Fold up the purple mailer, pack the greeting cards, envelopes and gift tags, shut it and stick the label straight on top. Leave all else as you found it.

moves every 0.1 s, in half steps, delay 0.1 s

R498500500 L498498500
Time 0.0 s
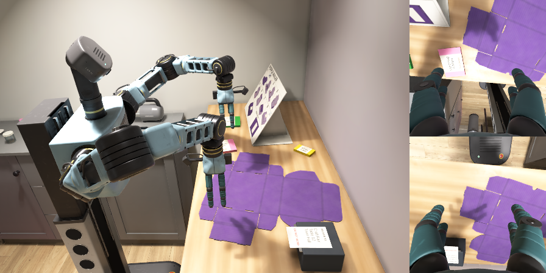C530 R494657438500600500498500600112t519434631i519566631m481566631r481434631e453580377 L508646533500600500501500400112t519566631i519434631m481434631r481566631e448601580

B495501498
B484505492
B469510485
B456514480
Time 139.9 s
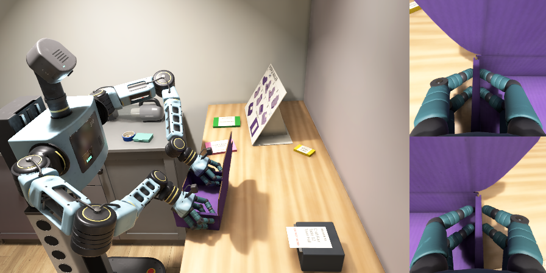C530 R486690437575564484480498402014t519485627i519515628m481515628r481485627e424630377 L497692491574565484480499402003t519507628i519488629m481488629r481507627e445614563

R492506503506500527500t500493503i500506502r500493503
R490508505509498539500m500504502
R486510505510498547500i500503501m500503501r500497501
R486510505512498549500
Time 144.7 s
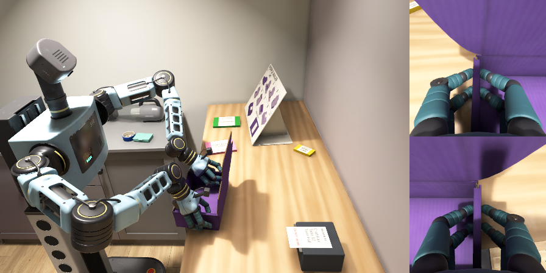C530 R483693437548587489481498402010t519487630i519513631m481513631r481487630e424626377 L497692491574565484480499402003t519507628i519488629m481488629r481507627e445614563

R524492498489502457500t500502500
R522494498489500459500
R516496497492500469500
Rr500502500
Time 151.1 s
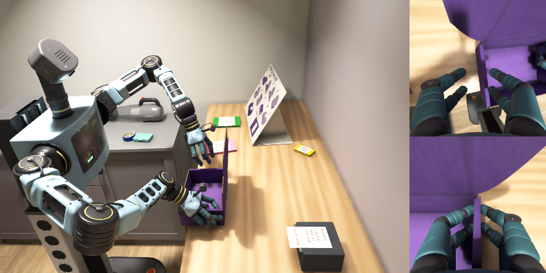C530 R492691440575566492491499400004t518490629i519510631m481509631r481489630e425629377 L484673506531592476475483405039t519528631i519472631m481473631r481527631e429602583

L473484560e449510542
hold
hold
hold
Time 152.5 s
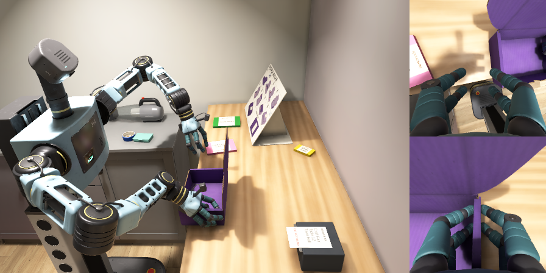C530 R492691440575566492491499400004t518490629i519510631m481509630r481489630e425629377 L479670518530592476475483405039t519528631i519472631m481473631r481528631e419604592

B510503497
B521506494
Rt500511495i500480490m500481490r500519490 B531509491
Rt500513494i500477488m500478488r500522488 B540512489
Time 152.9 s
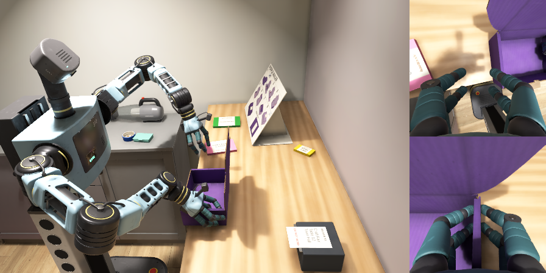C530 R495691440575565492490499401004t518489629i519510631m481509631r481489630e428629377 L482669518530592476474484405039t519528631i519472631m481473631r481528631e424604593

Rt500511495i500480490m500481490r500519490 B547514487
B551515485
Ri500481491m500482491r500518491 B552515485
B551514485
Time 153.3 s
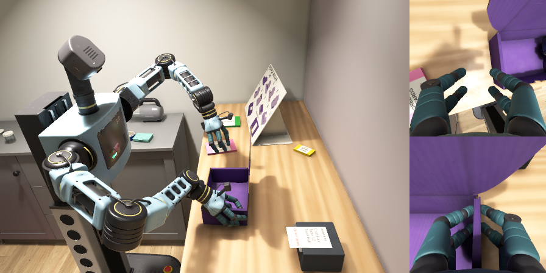C530 R514691439574566489486499401004t518489629i519509631m481509631r481489630e444629379 L505670517529592475471483406039t519528631i519472631m481473631r481528631e448604594

B548513486
B543512488
B535510491
B525507493
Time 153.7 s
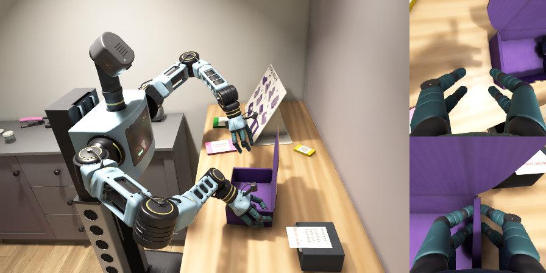C530 R533692436574566486482499402004t518489629i519510631m481509631r481489630e460629379 L528670515527593474467483407039t519528631i519472631m481473631r481528631e474604594

B513504496
hold
hold
hold
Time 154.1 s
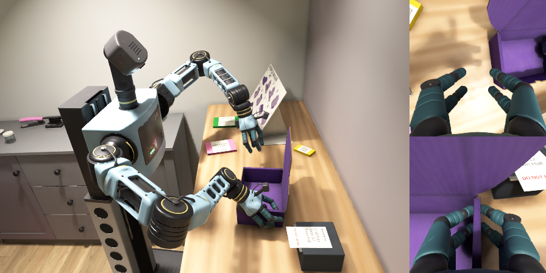C530 R540691435573566485481499402004t518490629i519510631m481509631r481489630e466629379 L535670514527593473466483408039t519528631i519472631m481473631r481528631e482604594

R500500500500500498500t501512495i500478488m500480489r500521489
Rt501514493i500475486m500477487r500523487
Rt501516492i500473484m500475485r500526485
Rt501511495i500480489m500481490r500519490
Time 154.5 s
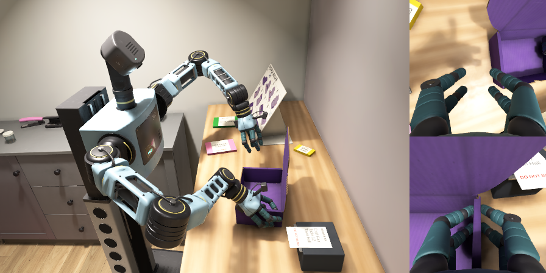C530 R539691435574566485481499402004t518490629i519510631m481509631r481489630e466629379 L535670514527593473466483408039t519528631i519472631m481473631r481528631e482604594

Rt501510496i500481490m500482491r500518491
R498500498
hold
hold
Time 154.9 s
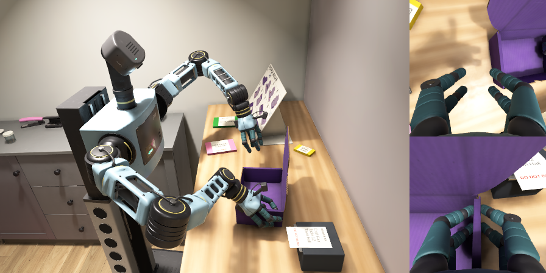C530 R539691435574566485481499402004t518490629i519510631m481509631r481489630e466629379 L535670514527592473466483408039t519528631i519472631m481473631r481528631e482604594

hold
R498498500500500500500t500506498i500489495m500490496r500510495 L479500524504494506500e486518516
R498496500500500502500t500501500i500499500m500499500r500501500 L459504553506486514500t500506500i500493500m500493500r500506500e469528531
R494480500506498512500t500498500i500502500m500502500r500498500 L442506581510478520500e449536545
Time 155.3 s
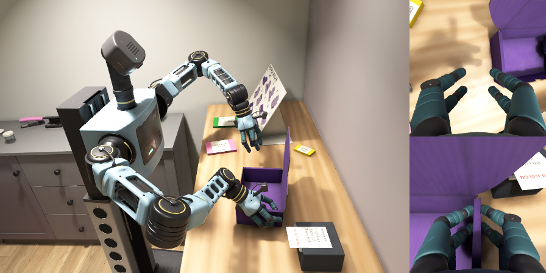C530 R540691435573566485481499402004t518489630i519510631m481509631r481489630e466629379 L533670516526593475467484407039t519528631i519472631m481473631r481528631e482605594

R488462500513496524500t500496500i500504500m500504500r500496500 L430508598513474524500t500506500
R482448502519494534500t500490500i500512499m500511499r500491500 L424508604515472528500t500511500i500489500m500489500r500511500
R480442502521494538500t501482500i500517499m500519499r500484500 L422508606515472530500t500506500i500494500m500494500r500506500
R476442503523494539500t501487501i500514500m500515500r500488501 L422508606515472530500t500515500i500485500m500485500r500516500
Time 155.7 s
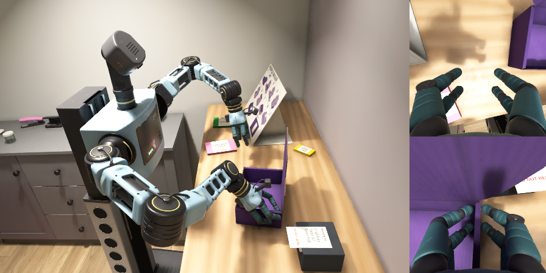C530 R538686435564576491483504402018t518482630i519517631m481516631r481483630e464625377 L522671532517597484483486402058t519538631i519463631m481463631r481536631e472612603

R476444501523494541500m500509500 L422510606515472530500t500504500i500495500m500495500r500506500
R472448499523494541500 L422510606517472530500t500514500i500485500m500485500r500515500
R468452495521494540500r500498500 L422510604517472530500t500504500i500495500m500494500r500505500
R454456479517494532500 L430508594515476526500t500515500i500484500m500484500r500516500
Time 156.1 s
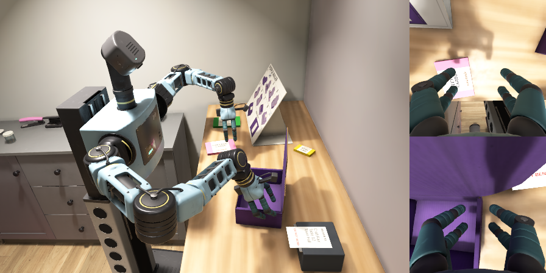C530 R533677436545589504484512402040t519472631i519528631m481528631r481473631e462619374 L510673549503600493501493400081t518549631i519452631m481452631r481548631e458622609

R437458459512496522500 L442506577512480522500t500506500i500494500m500494500r500506500
R421466436 L461502549508486514500t500514499i500484499m500484499r500516499
R410474422 L479500524t500513497i500486497m500486497r500514497
R414482422500500504500 L490500508
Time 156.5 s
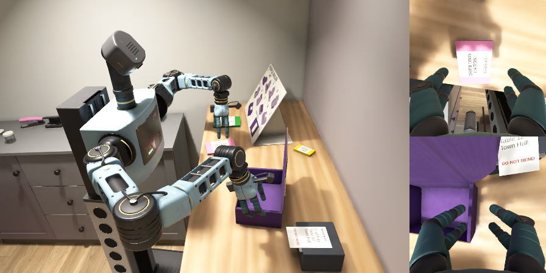C530 R523671429535593511485517403040t519472631i519528631m481528631r481472631e454617368 L501674561493600498512499401107t518562631i519439631m481439631r481561631e447629611

R428488434 L496500502502500502500
R453494457
R473498477
hold
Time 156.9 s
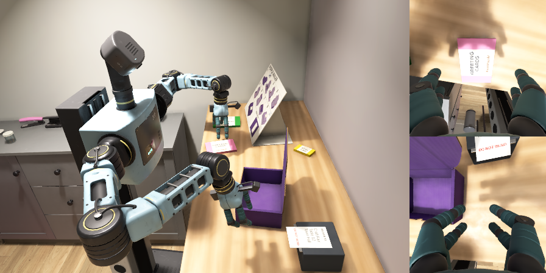C530 R512669419534593511484517403040t519472631i519528631m481528631r481472631e438618361 L501674562492600499512500401112t518570629i519430629m481430629r481570629e446629611

hold
hold
L496528500
L494558500t500496502i500504502m500504502r500496502
L492590500e494492500
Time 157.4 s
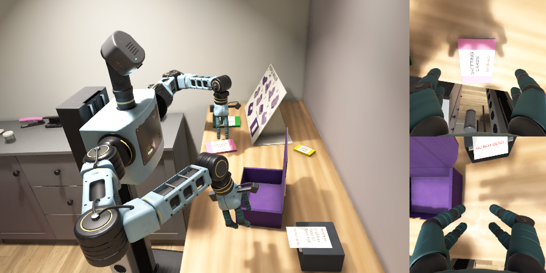C530 R512669419533594511484517403040t519472631i519528631m481528631r481472631e437618361 L501675562491600499512500401112t518570628i519430629m481430629r481570629e446629611

L492602502t500496502r500496502e496486502
L494594502i500504502m500504502r500495502
L494576500i500501501m500501501r500499501
L496548500
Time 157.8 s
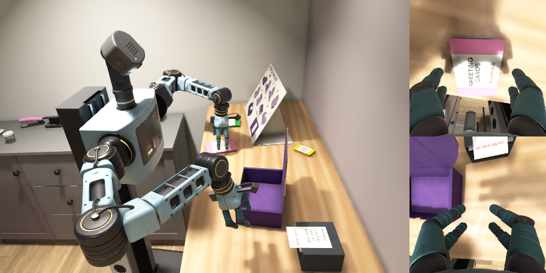C530 R512669419533594510484516403040t519472631i519528631m481528631r481472631e437618361 L500690562491600499512500401112t518566631i519434631m481434630r481566631e446627611

hold
hold
hold
hold
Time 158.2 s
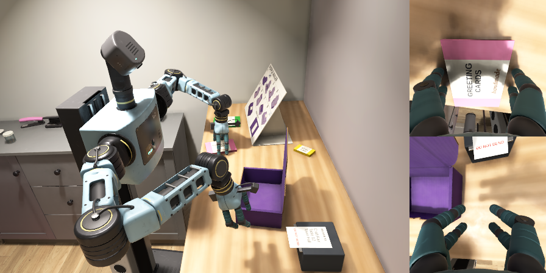C530 R512669419533594510484516403040t519472631i519528631m481528631r481472631e437618361 L500696562491600499512500401112t518566631i519434631m481434631r481566631e446627611

Lt500494500i500506500m500506500r500494500
Lt500487500i500512500m500512500r500488500
Lt500487500i500512500m500512500
Lt500495500i500510500m500510500r500490500
